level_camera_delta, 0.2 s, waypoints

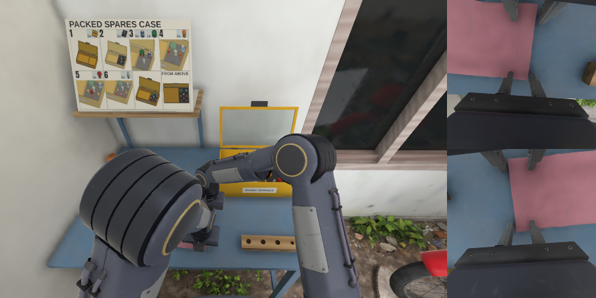R -61 674 379, -7 99 -7, -99 -6 9, 34. L -74 675 269, -5 99 9, 99 6 -9, 35. Base. Head 0 41. Camera 697, 0 66 75, 100 0 0

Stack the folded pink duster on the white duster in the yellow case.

R500507501500499500500 L500507500500500500500 B500500500
